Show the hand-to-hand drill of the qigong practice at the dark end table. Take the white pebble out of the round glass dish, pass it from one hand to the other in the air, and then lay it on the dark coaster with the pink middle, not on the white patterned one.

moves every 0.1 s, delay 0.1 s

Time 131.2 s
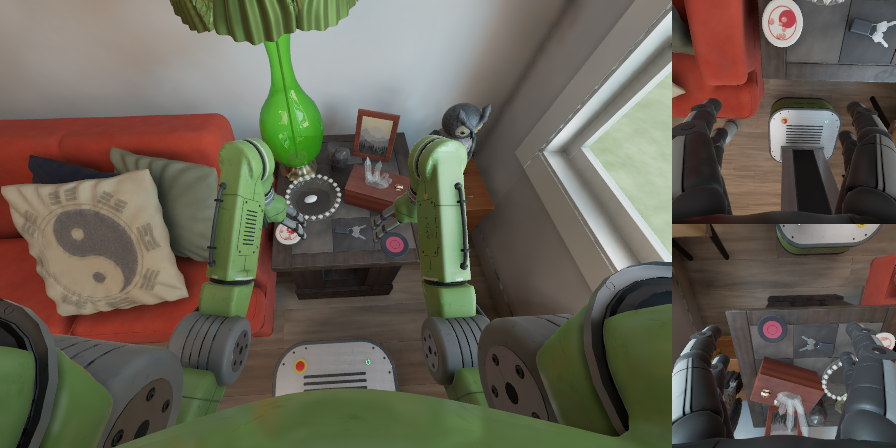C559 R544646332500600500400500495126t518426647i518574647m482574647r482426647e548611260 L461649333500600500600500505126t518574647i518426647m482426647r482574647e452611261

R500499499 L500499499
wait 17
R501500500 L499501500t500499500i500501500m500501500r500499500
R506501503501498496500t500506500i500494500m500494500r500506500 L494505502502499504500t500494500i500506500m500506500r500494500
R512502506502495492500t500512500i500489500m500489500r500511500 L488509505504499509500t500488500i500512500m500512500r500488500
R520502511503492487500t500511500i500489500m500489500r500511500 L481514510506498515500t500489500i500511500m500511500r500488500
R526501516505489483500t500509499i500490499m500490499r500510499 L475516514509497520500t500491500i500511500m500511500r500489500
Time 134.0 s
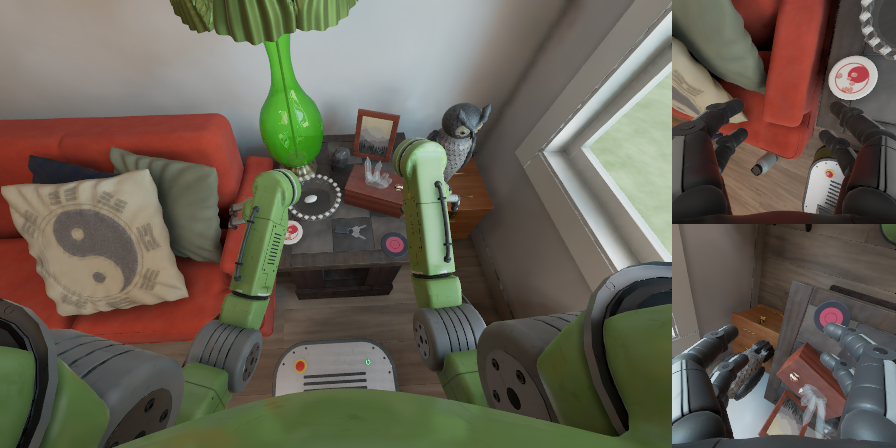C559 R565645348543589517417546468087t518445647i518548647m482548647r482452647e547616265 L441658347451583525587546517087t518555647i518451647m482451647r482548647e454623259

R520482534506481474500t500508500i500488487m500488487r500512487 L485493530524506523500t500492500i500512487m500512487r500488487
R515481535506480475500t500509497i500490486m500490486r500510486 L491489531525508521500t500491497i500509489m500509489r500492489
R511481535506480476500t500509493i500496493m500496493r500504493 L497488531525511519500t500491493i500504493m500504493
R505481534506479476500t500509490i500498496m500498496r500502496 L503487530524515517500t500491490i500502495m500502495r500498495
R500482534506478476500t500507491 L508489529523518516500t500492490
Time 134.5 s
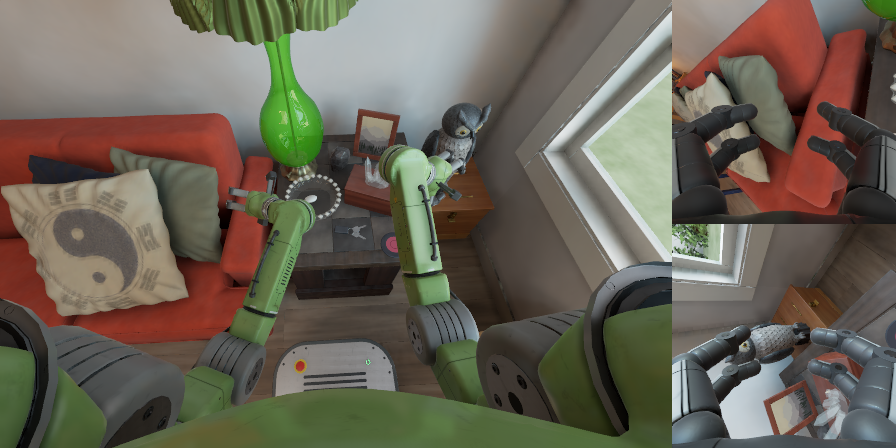C559 R574635367566561543459578452058t518460642i518533632m482533632r482467632e546621268 L435652365432543560569565531057t518540642i518467633m482467633r482534633e454631255

R495485533506478477500 L514494527523521512500t500496494i500501498m500501498r500499498
R492488533506477478500t500503495 L518499526521525508500t500498496
R489492531506476479500t500503496 L520507522517528502500t500498496
R486495528506475480500t500502501i500496499m500496499r500504499 L519515518512529496500t500499502i500504499m500504499r500496499
R484499524506475481500t500499502i500500499m500500499r500500499 L515519513507529489500t500501501i500501500m500501500r500499500
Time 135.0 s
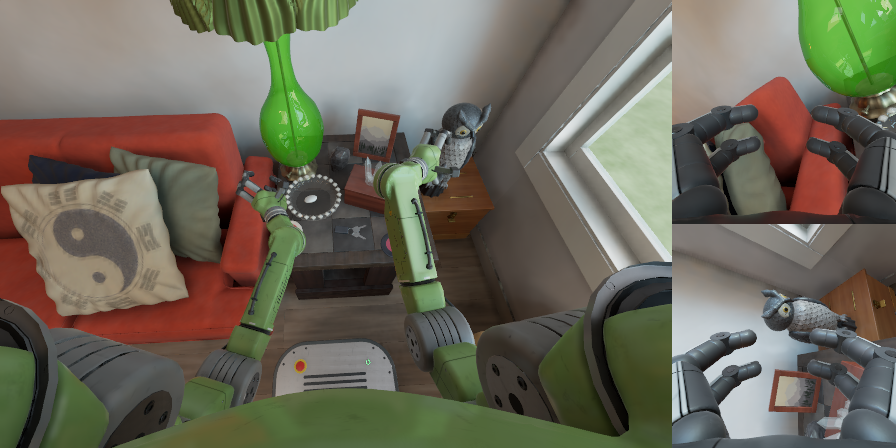C559 R571628385561531573511588454049t518467632i518532631m482532631r482468631e546626266 L444651379460509591572564526049t518533632i518468631m482468631r482532631e452638248

R482501520507474482500t500500499i500499500m500499500r500501500 L511518509504527484500t500499499
R482503516509473483500t500501497i500502501m500502501r500498501 L507511505501521484500t500498497i500498501m500498501r500502501
R484503511510473484500 L505504504499516486500t500499497
R485501507510473485500i500501500m500501500r500499500 L504500503499513488500i500499500m500499500r500501500
R486499503510474485500 L504499503499512489500t500500499
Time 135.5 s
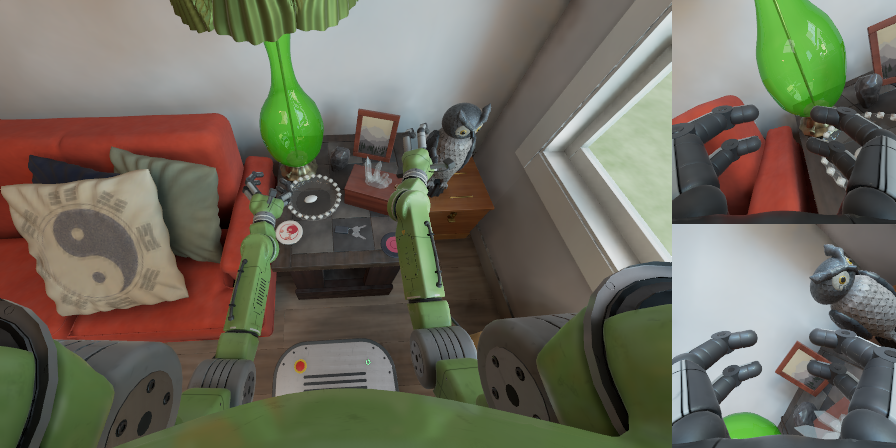C559 R561628395528505596554582480048t518468631i518532631m482532631r482468631e548631259 L450657384498510599590543497048t518532631i518468631m482468631r482532631e450636246

R488498500509479488500 L505497504498511489500
R491498498507484491500 L506494505497512489500
R492498498506486492500 L507494505496512490500
R491498498505485492500 L508494505495513490500
R486498496506481489500e504488509 L514490508492518490500e497487512
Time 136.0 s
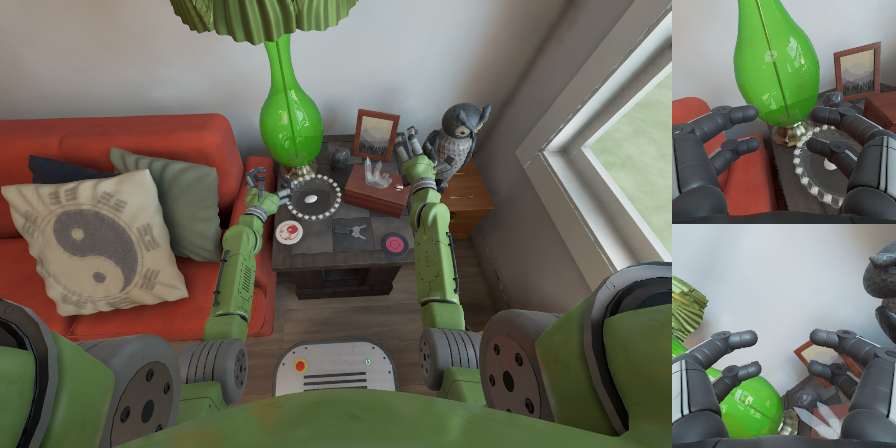C559 R555627396495490599570570511048t518468631i518532631m482532631r482468631e550624257 L453656387521513597594525477048t518532630i518468631m482468631r482532631e449624253

R480499493506476487500 L520487511488523491500
R476500490505473487500 L523491510482525495500
R474501487503471487500e505497510 L523494507479524500500e489464544
R473503483502470487500e509496518 L519498502477522506500e491471541
R472503479501470488500e510493520 L514499499476519511500e493479538
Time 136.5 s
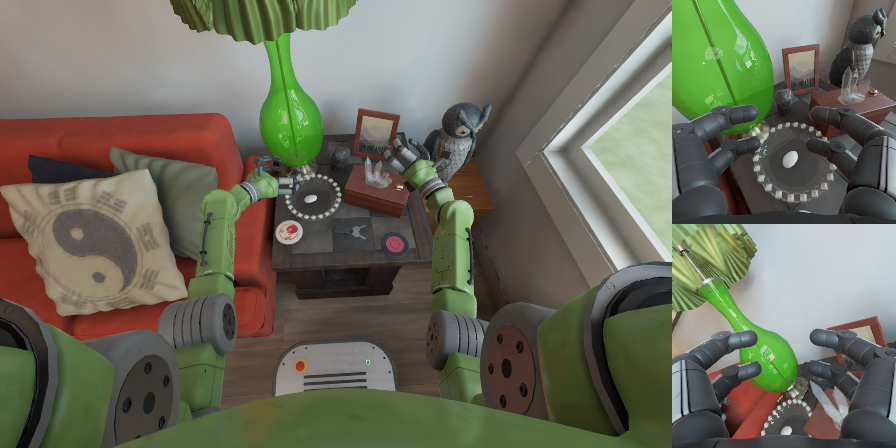C559 R542627391451488587571552547048t518468631i518532631m482532631r482468631e553621262 L465653390557533575579504439048t518532630i518468631m482468631r482532631e445613268

R472503474500470489500e509492520 L507500496476516514500e496485534
R472502470499469490500 L501499494477512516500e498485532
R474501467499469490500 L496497493480509515500e499486527
R476500465500470490500 L494496493484506514500e500486523
R480500463500471489500 L494495494488504511500e501489518
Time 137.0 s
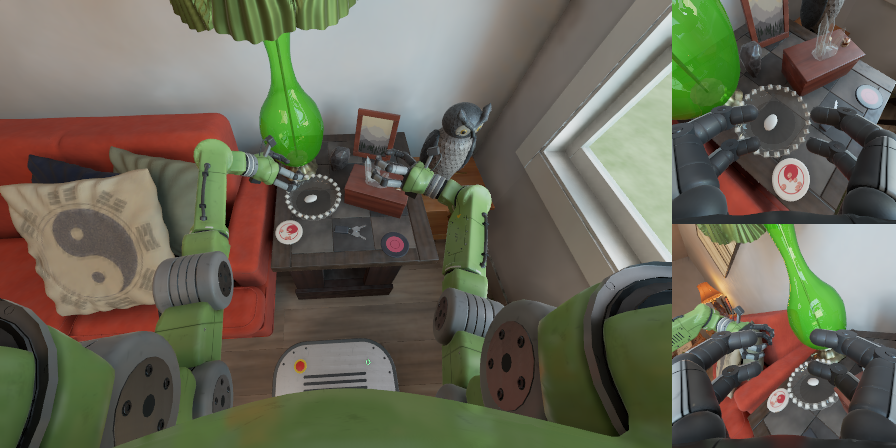C560 R527629375413501550546541579048t518468631i518532631m482532631r482468631e557617270 L466653387558570542563493423048t518532630i518468631m482468631r482532631e443604284

R483500464501472489500 L496496495491503508500e501492513
R488502468501475490500 L498498497495502504500
R492502474501480492500 L499498499
R495501481501485494500
R497500487501489495500
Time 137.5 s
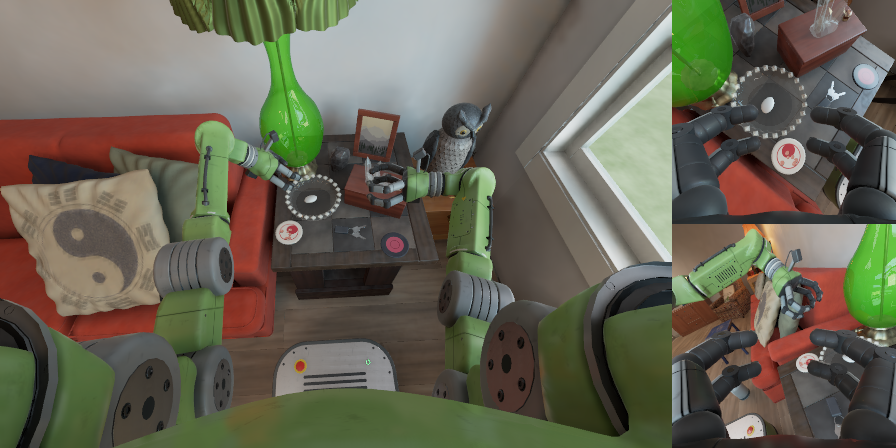C560 R520632358402517512517535592048t518468631i518532631m482532631r482468631e558612277 L465653385552580531561491422048t518532630i518468631m482468631r482532631e443601289

R499500493
R499499497500497499500
hold
hold
hold
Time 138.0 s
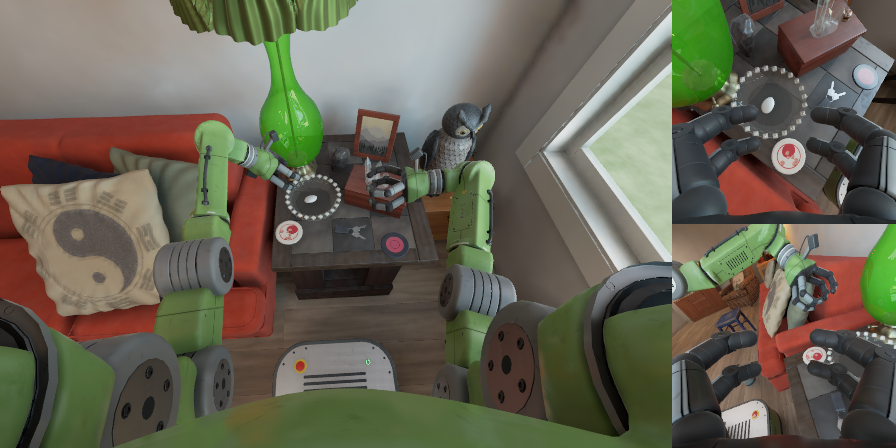C560 R520632355402520504511534593048t518468631i518532631m482532631r482468631e559611279 L465653385552580531561491422048t518532630i518468631m482468631r482532631e443601289

hold
R500499498 L500499498
L500498498
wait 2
L500500499
hold
R500501499 L500501499
R500505499e500506500 L500505499e500507501
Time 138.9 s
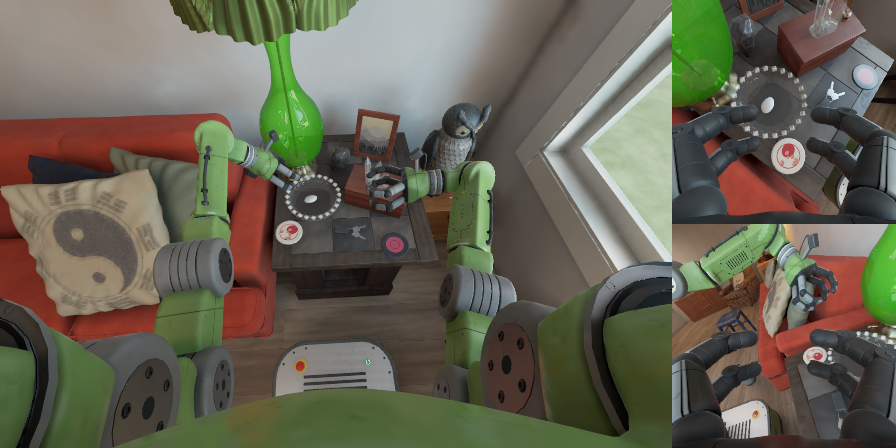C560 R520632355402520504511534593048t518468631i518532631m482532631r482468631e559611279 L465653385552579531561491422048t518532630i518468631m482468631r482532631e443601289

R500511499e500513500 L500512499e500514501
R500518499e500519500 L500518499e500519501
R500523499e500522501 L500523499e500521501
R499527499e500524501 L500526499e500524501
R499526499e500524501 L500526499e500525501
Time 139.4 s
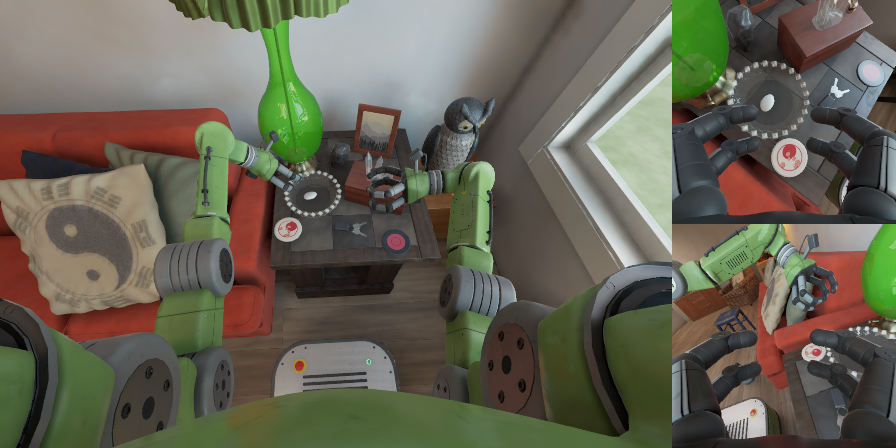C559 R520633355402520504511534593048t518468631i518532631m482532631r482468631e559611279 L465653385552579531561491421048t518532630i518468631m482468631r482532631e443602289

R500522499e500523501 L500522499e500523501
R500520499e500522501 L500520499e500522501
R500520499e500522501 L500520499e500522501
R500522499e500523501 L500522499e500522501
R500522499e500523501 L500522500e500522501
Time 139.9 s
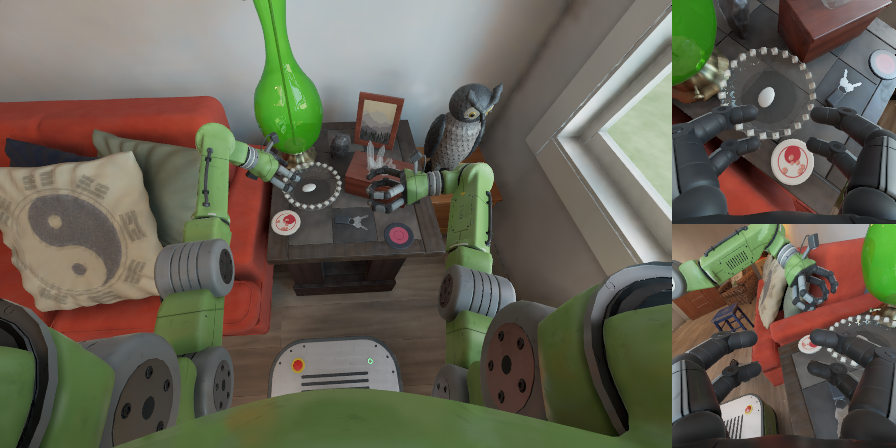C559 R520633355402520504511534593048t518468631i518532631m482532631r482468631e559611279 L465654385552579531561491421048t518532630i518468631m482468631r482532631e443602289

R500522499e500522501 L500522500e500522501
R500520499e500521501 L500520499e500522501
R500520499e500522501 L500520499e500522501
R500521499e500522501 L499520499e500522501
R500520500e500521501 L500519499e500521501
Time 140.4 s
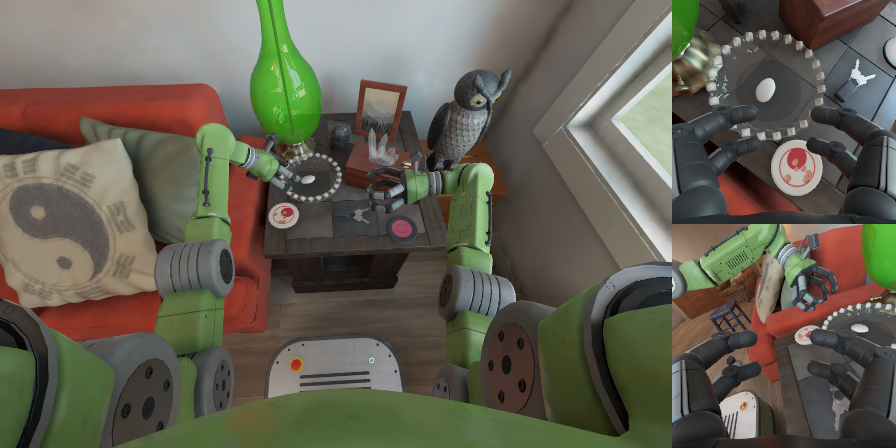C559 R520633355402520504511534593048t518468631i518532631m482532631r482468631e559611279 L465654385552579531561491421048t518532630i518468631m482468631r482532631e443602289

R500515500e500519500 L500516499e500519501
R500509499e500514500 L500510499e500513501
hold
hold
hold
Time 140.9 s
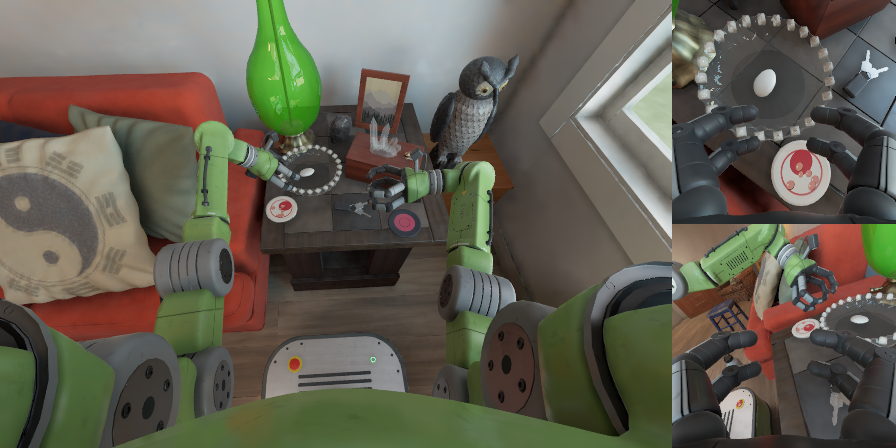C560 R520632355402520504511534593048t518468631i518532631m482532631r482468631e559611279 L465653385552579531561491422048t518532630i518468631m482468631r482532631e443602288

L500500500
hold
L502500502
L506503507
L510506514500500501500
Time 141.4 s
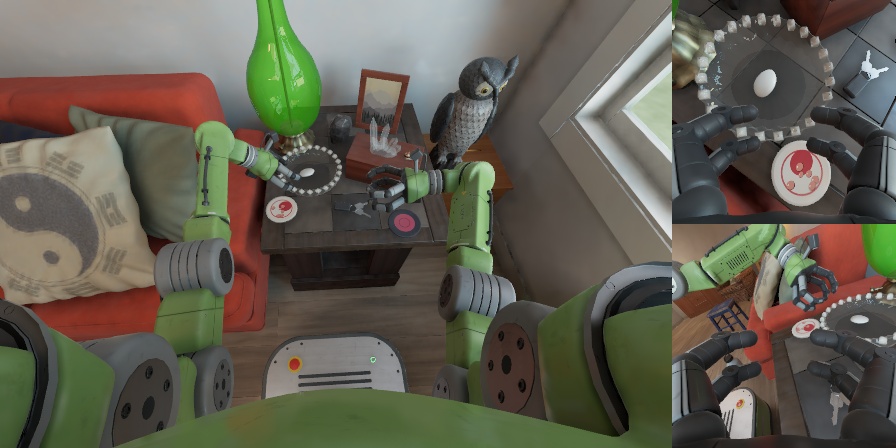C560 R520632355402520504511534593048t518468631i518532631m482532631r482468631e559611279 L465653385552579531561491422048t518532630i518468631m482468631r482532631e444602289

Re500499501 L515509521e505504522
L519511526
L521512528500500501500
L520511528
L517512524
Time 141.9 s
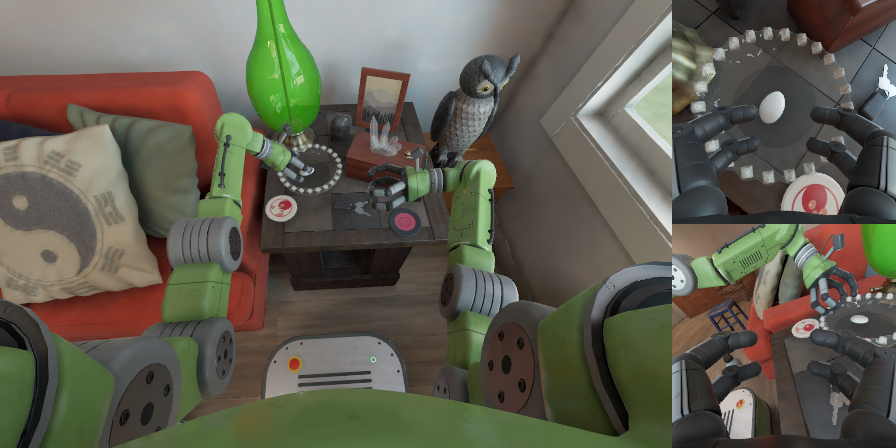C560 R520631355402520504511534593048t518468631i518532631m482532631r482468631e559609279 L473657397551580530561491421048t518532630i518468631m482468631r482532631e446600301

L514513519
L509515512
L505515506
L501513501
L500509499
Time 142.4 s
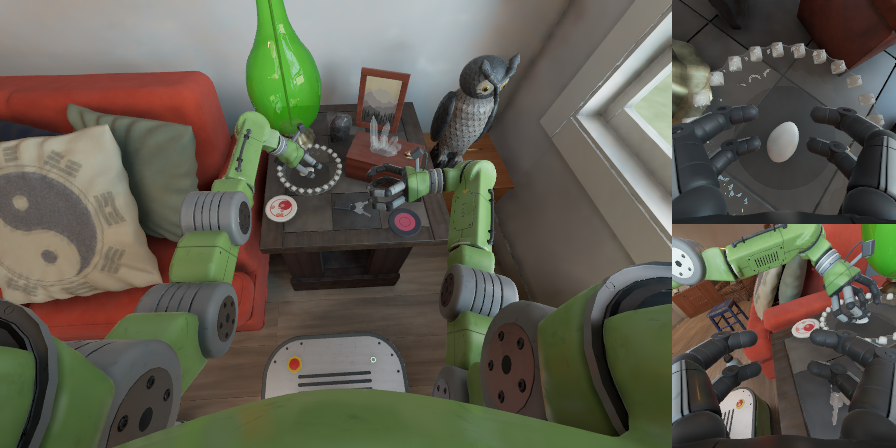C560 R520631355402520504511534593048t518468631i518532631m482532631r482468631e559609279 L479664405551581530561491421048t518532630i518468631m482468631r482532631e449597311

hold
hold
hold
L500501499t500499500i500502500m500502500r500498500
L500503499t500493500i500507500m500507500r500493500
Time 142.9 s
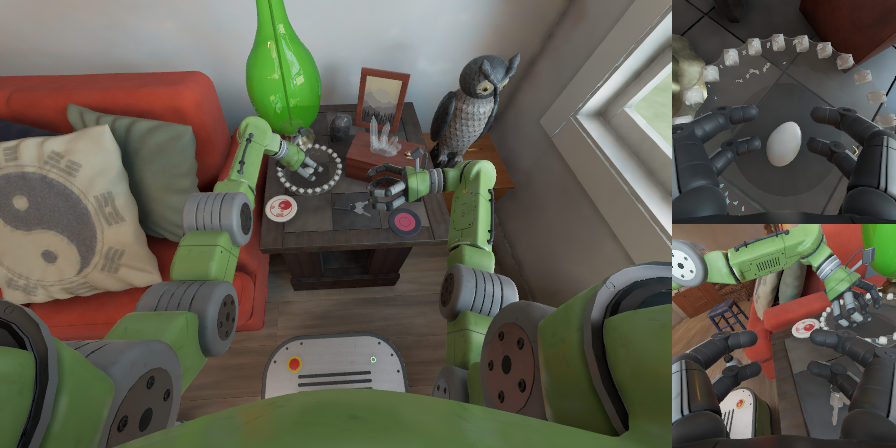C560 R520631355402520504511534593048t518468631i518532631m482532631r482468631e559609279 L479667405551580531561492421048t518532630i518468631m482468631r482532631e449598311

Lt500489500i500512500m500512500r500488500
Lt500489500i500512500m500512501r500488500
L500501498499500500500t500499499i500501499m500501500r500498499
Lt500501499i500501498m500502498r500497497
Lt500501499i500501498m500503498r500496497
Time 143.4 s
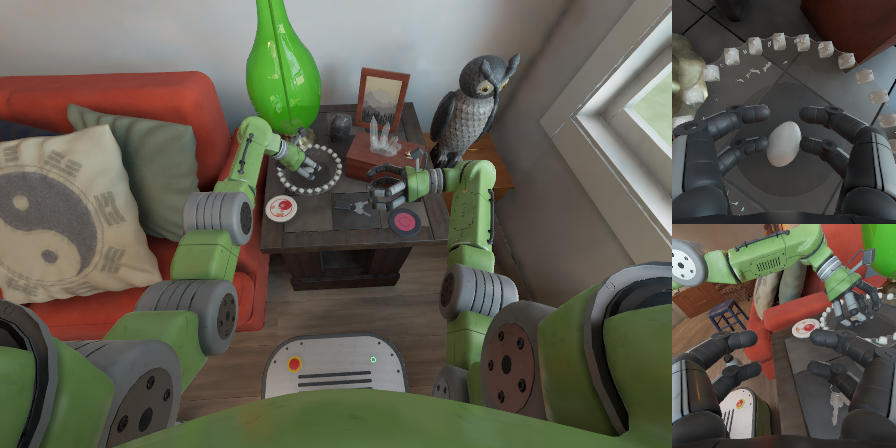C559 R520631355402520504511534593048t518468631i518532631m482532631r482468631e559610279 L479667406550581531561492421028t518522630i518478630m482476630r482525631e449598311

Lt500497499i500504498m500506498r500493497
Li500504499
hold
Li500500501m500504499r500495498
hold
L500499499i500499500
L500497499r500495499
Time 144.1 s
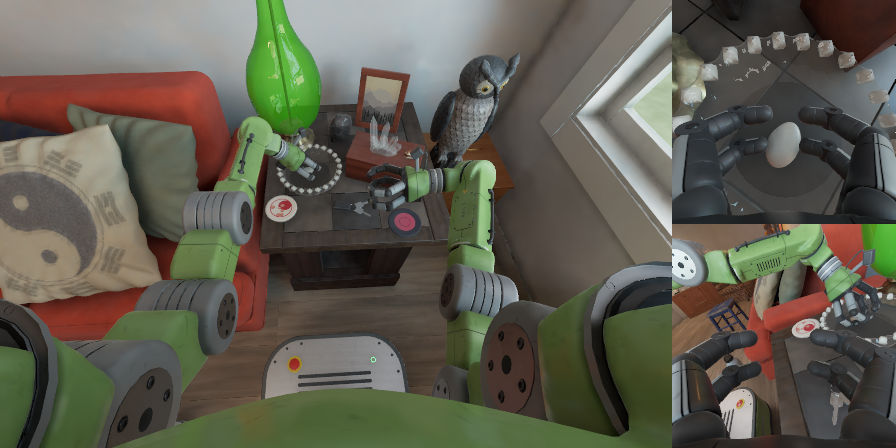C560 R520631355402520504511534593048t518468631i518532631m482532631r482468631e559610279 L479668406550581530561491421023t518520629i518481629m482476629r482524630e449598311

L500494499
L499491499
L499488500i500501500m500505498r500495498
L500489499m500506498
L500492499
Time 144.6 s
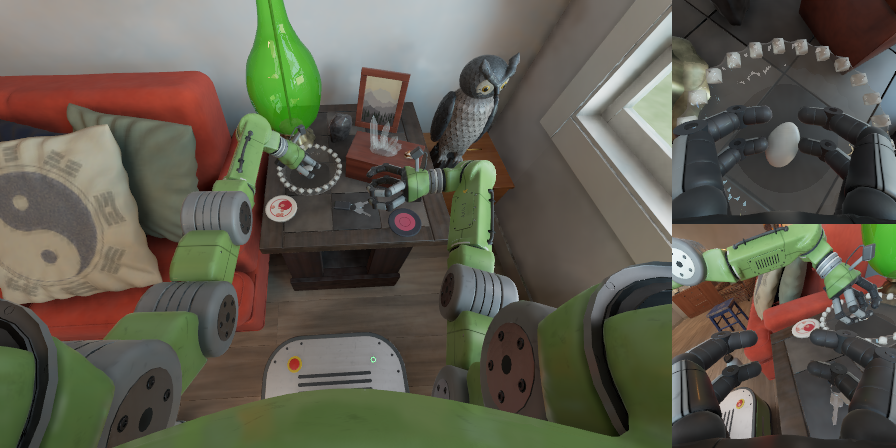C560 R520631355402520504510534593048t518468631i518532631m482532631r482468631e559609279 L479665405551581530561491421023t518520629i518481628m482476630r482523630e449597311

hold
hold
hold
hold
hold
hold
hold
hold
hold
hold
hold
hold
hold
hold
hold
L500499499
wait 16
L501494496500499499500
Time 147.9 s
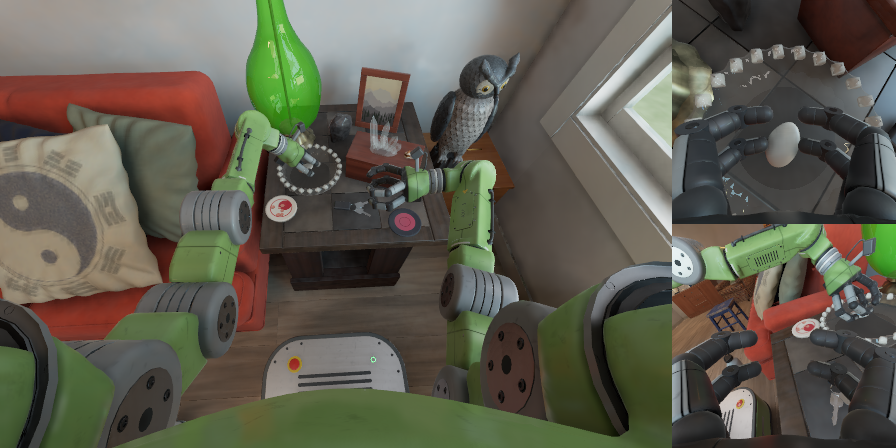C560 R520631355402520504511534593048t518468631i518532631m482532631r482468631e559610279 L479663405551581530561491421022t518520629i518482628m482476630r482523630e449597311

L502487494499499498500
L503480490498499496500
L504474488497498493500
L505469483496497490500
L507465479495496488500
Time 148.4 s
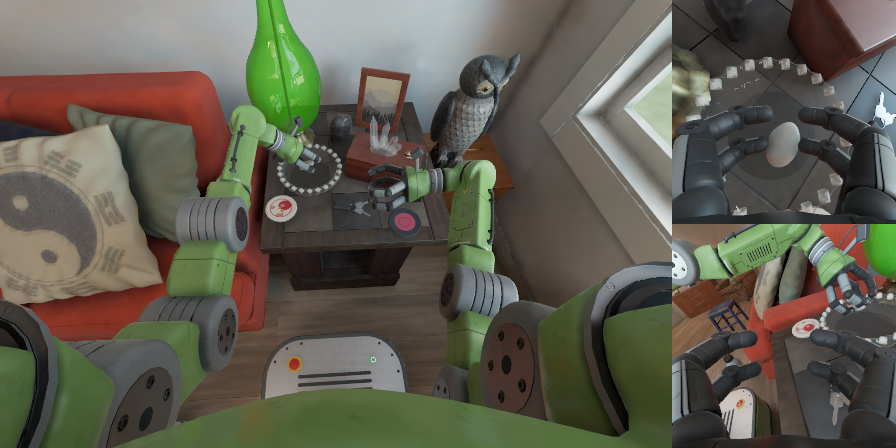C560 R520631355402520504510534593048t518468631i518532631m482532631r482468631e559610279 L481654401555578530563484424022t518520629i518482628m482476630r482523630e449596307

L508467476494496485500
L509472475492495483500
L509479475492495482500
L509484476492495482500
L508488477492495482500
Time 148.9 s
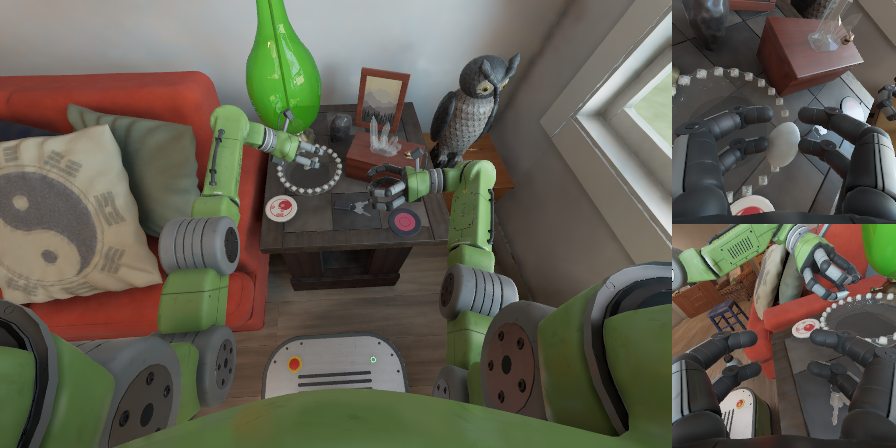C560 R520631355402520504510534593048t518468631i518532631m482532631r482468631e559609279 L486640389572564528562459433022t518520629i518482628m482476630r482523630e447595296

R499499500 L508489478492495482500
R496500500 L508489478492495482500
R492501500 L507489478492494482500
R487503500 L506489478492494481500
R484503501 L507489478492495482500
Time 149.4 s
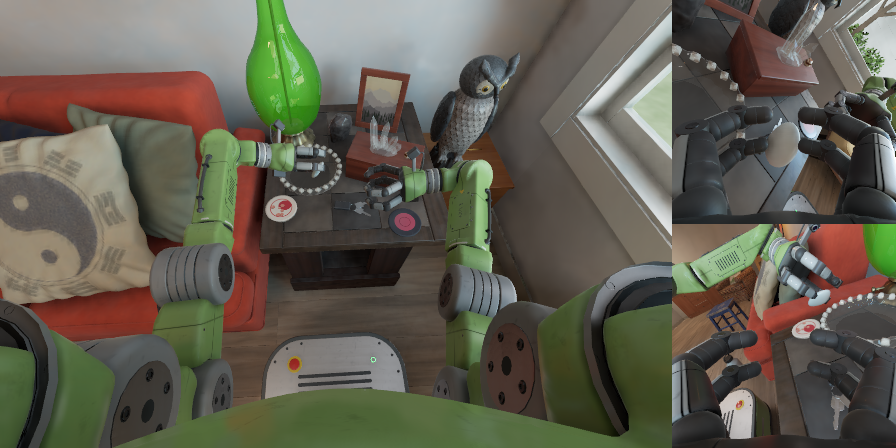C560 R518631355402520504510534593048t518468631i518532631m482532631r482468631e558610279 L490633378586543529552433447022t518520629i518482628m482476630r482523630e445598285

R481504501 L507489479493495482500
R479504501 L506489480493495483500
R479505501499500500500 L504490482494496485500
R481504501 L504491485495497487500
R484504501 L503494488496497490500
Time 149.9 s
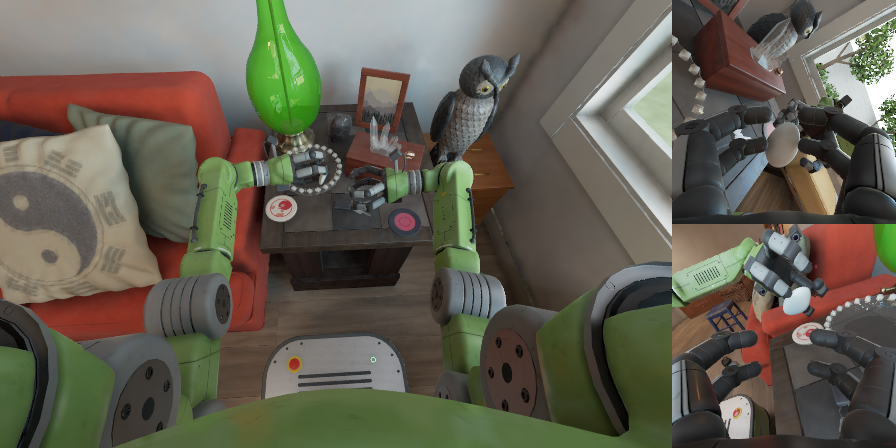C559 R507634356402520503510535593048t518468631i518532631m482532631r482468631e555612279 L493627369592521533534415460022t518520629i518482628m482476630r482523630e446601273

R487503501500501501500 L502496492497498493500
R490502500 L501498495
R493502500
R496501500
hold
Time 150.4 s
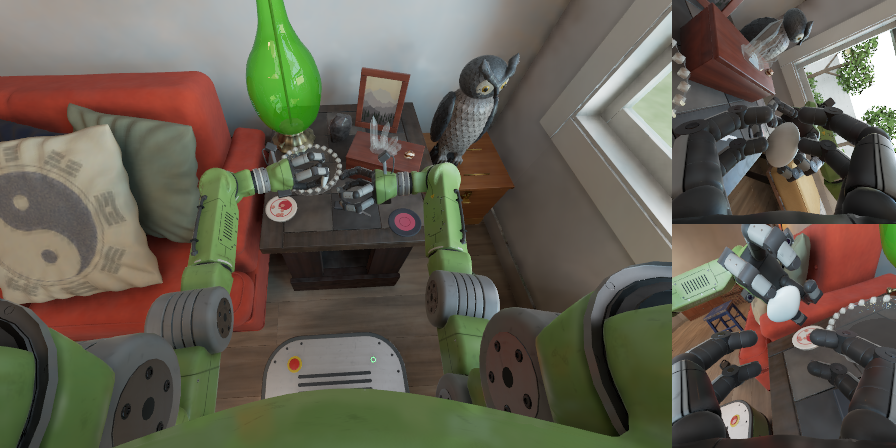C559 R502636357402519504510535593048t518468631i518532631m482532631r482468631e553613279 L494626366593514535527411464022t518520629i518482628m482476630r482523630e447603269

R500499499
hold
hold
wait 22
R494497501500500497500
R488495502500500494500
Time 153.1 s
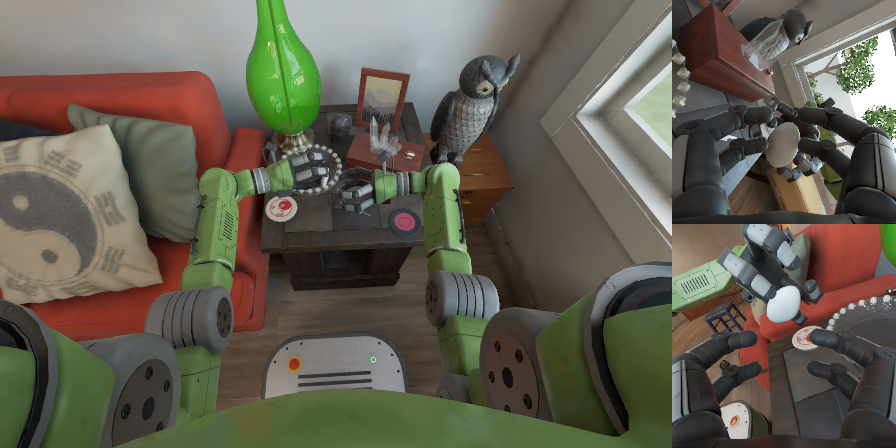C559 R501636357402519504511535593048t518468631i518532631m482532631r482468631e553613279 L494626366593514535527411464022t518520629i518482628m482476630r482523630e447603269

R484493503500500494500
R483494504500501496500
R486495503
R490497501501500499500
R495498501
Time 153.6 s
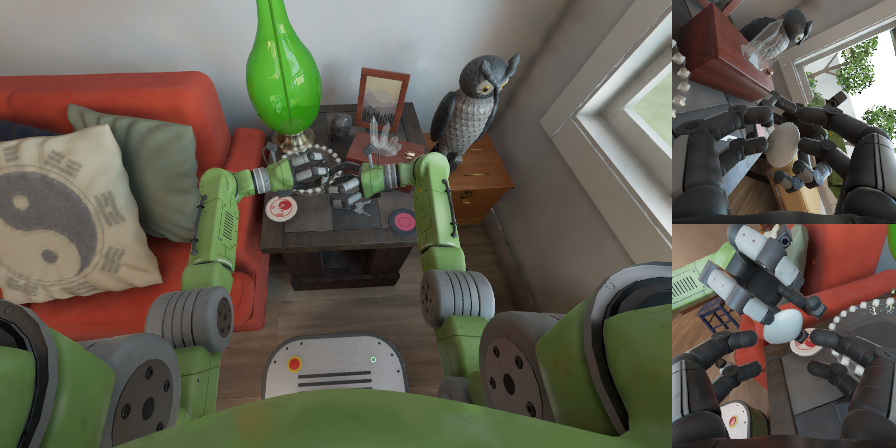C559 R494633359404526504514534593048t518468631i518532631m482532631r482468631e551612279 L494626366593514535527411464022t518520629i518482628m482476630r482523630e447603269

R498499500
hold
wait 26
R499499499t500503499i500496500m500497500r500504500
R498499499t500508499i500491500m500491500r500509500
Rt500511500i500488500m500488500r500512500
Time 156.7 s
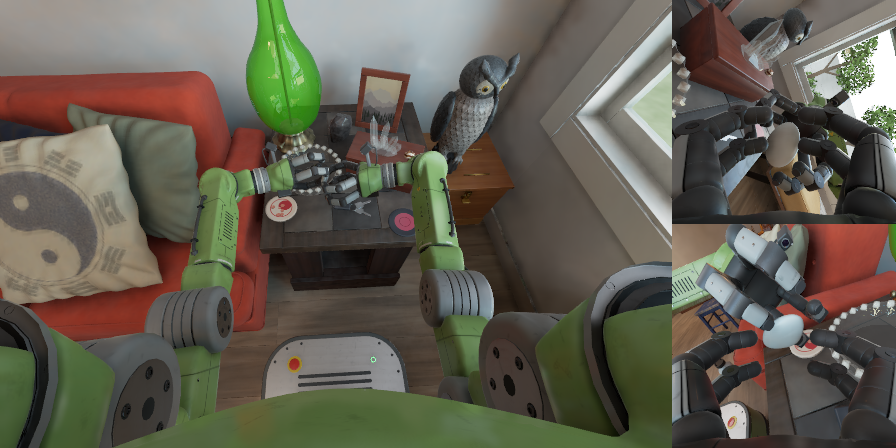C559 R493633359404527504513534593047t518468631i518532631m482532631r482468631e550612279 L494626366593514535527411464022t518520629i518482628m482476630r482523630e447603269

Ri500492500m500491500r500508500
Rt500501499i500499499m500499499r500501499
Rt500502498i500496497m500499498r500502498
hold
Rt500505498i500493497m500496498r500504498
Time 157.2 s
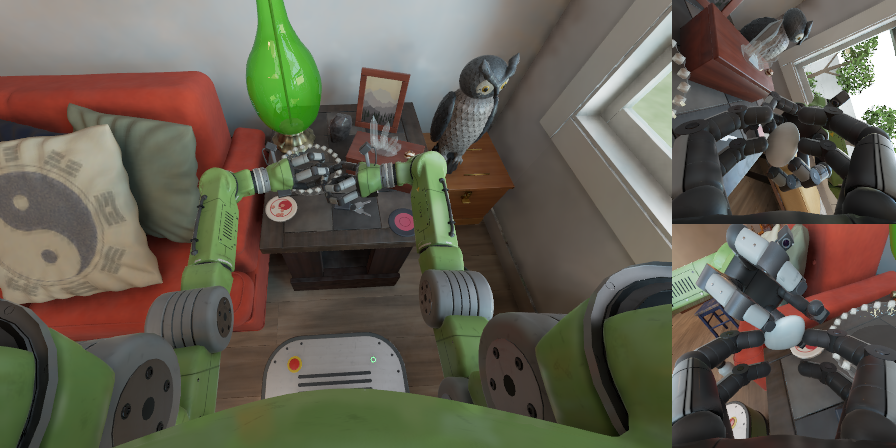C559 R493633359404527504513534593033t518475631i518525631m482522630r482478630e550612279 L494626366593514535527411464022t518520629i518482628m482476630r482522629e447603269

R500499500t500506498i500493498m500496499r500504499
hold
hold
hold
hold
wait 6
